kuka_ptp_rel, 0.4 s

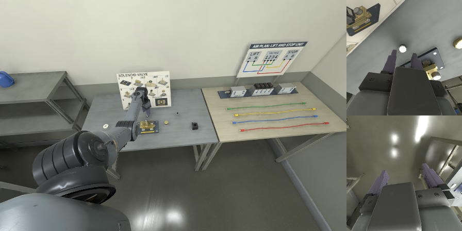R joints -30 97 12 120 -71 -3 122, 330 -456 242, 0 0 -100, 0 -100 0, 94. L joints 15 34 62 46 -10 -84 -32, 271 781 62, -1 -1 -100, 44 -90 0, 41. Torso joints 612. Base. Head 66 52. Camera 191 69 879, 25 57 -78, 91 -41 0

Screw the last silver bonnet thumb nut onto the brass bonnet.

L: PTP_REL {A1 0.07, A2 0.48, A3 0.18, A4 -1.76, A5 0.30, A6 1.57, A7 0.00}
